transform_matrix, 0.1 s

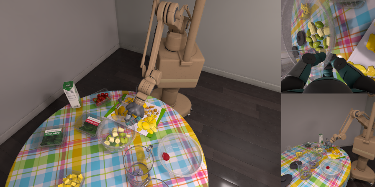R 370 634 134, 42 51 -75, -48 -57 -66, 1, tips 0 -16 118, 7 4 118, -8 5 119. Camera 314 1136 876, -1 -70 -71, -100 1 0
matrix: 0.769 -0.478 0.425 0.370 -0.640 -0.574 0.511 0.634 -0.001 -0.665 -0.747 0.134; gripper: 0.001; thumb: 0.000 -0.016 0.118; index: 0.007 0.004 0.118; middle: -0.008 0.005 0.119

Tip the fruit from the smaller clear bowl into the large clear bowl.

matrix: 0.774 -0.471 0.423 0.364 -0.633 -0.565 0.529 0.630 -0.010 -0.677 -0.736 0.142; gripper: 0.000; thumb: 0.000 -0.002 0.107; index: -0.010 -0.006 0.101; middle: 0.010 -0.005 0.101
